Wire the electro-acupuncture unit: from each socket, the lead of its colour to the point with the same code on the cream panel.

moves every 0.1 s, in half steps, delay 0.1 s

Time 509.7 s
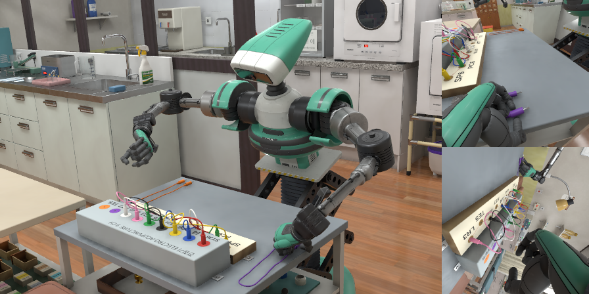C516 R419626647440543432575500434012t517527607i518566607m506543574r490540566l478539559e444601776 L543668572532585543580500440008t518470606i518437607m506456574r490460566l478461559e601607591

Lt499495501i500504501
hold
L502508501t499496500i500504500
Li501504500
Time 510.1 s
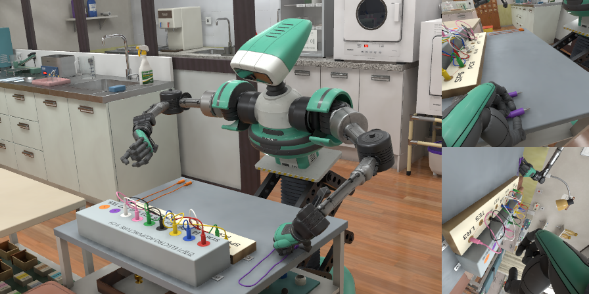C516 R419626647440543432575500434012t517527607i518566607m506543574r490540566l478539559e444601776 L543668572531585543580500440003t519466606i518440607m506456574r490460566l478461559e601607591

Li500500501
Lt499498498i501504498m500500499r500500499
Lt499492496i501509496m500500497r500500497l501499498
Lt500488493i502513493
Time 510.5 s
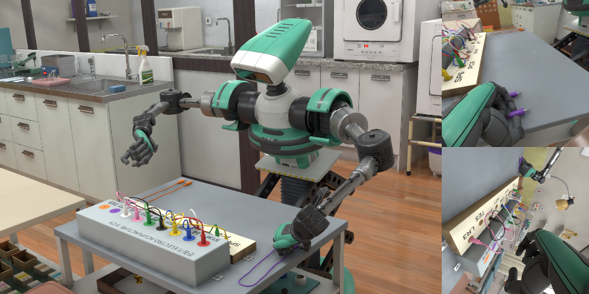C516 R419626647440543432575500434012t517527607i518566607m506543574r490540566l478539559e444601776 L543668572531585543580500440001t519465606i519442607m506456574r490460566l478461559e601607591

Lt500488494m500500497r500500497l501499497
Li502512494m500500497r500500497
Lt500487494m500500497l500500498
L502502501m500500497r500500497l500500498
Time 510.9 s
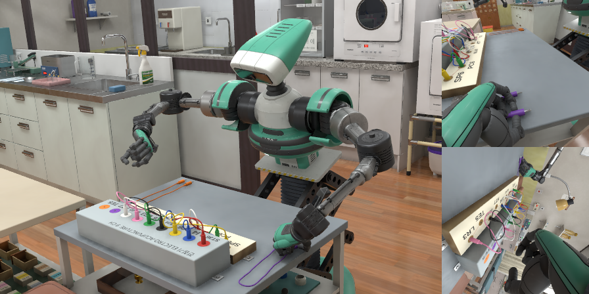C516 R419626647440543432575500434012t517527607i518566607m506543574r490540566l478539559e444601776 L543668572531585542580500440000t519464605i520443607m506456570r490460562l479460556e601607591

L503492499
L503480499m500500497r500499497l500499498
L500466500t501490494i502511494m500500497r500499497l500499498
L499462502t500494497i501507497m500500497l500499498e504480500
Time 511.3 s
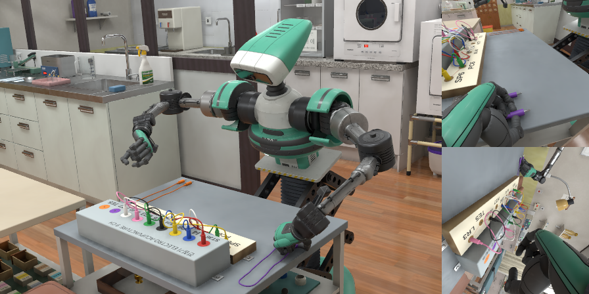C516 R419626646440543432575500434012t517527607i518566607m506543574r490540566l478539559e444601776 L543667572532585543580500440000t518464606i519443607m506456567r490460560l479460554e602607591

L499468502t500495497i501505497m500500497r500499498l500499498
L500478500m500499498
L500488500r500499499
Lr500499499
